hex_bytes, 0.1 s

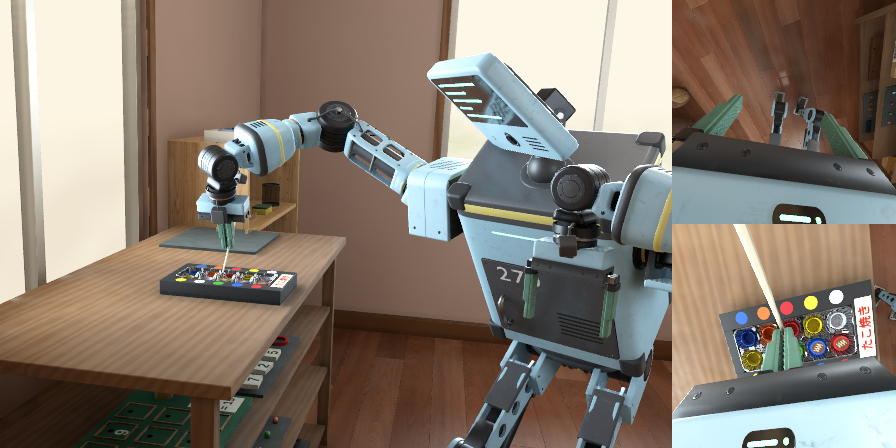R -243 344 1499, 6 94 34, 99 0 -16, 4. L 375 321 963, 0 100 -1, -76 0 65, 110. Base. Camera 453, 1 19 98, 100 -4 0

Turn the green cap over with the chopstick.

81B77F8037FE7A5800FFF800800800800800800000800800800
